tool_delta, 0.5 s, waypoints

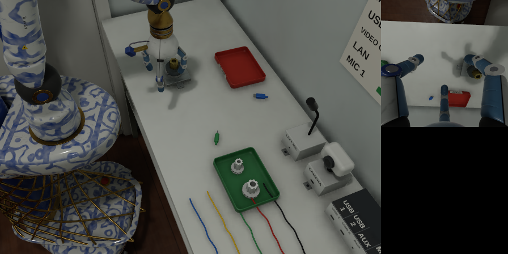R -65 739 746, 0 100 -1, 10 1 99, 89, tips 0 -54 147, 45 26 147, -45 26 147. Base. Camera 888, 1 80 60, 100 -2 0

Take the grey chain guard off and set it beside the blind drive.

R491640533499500504496t500503500i499499499m501499499
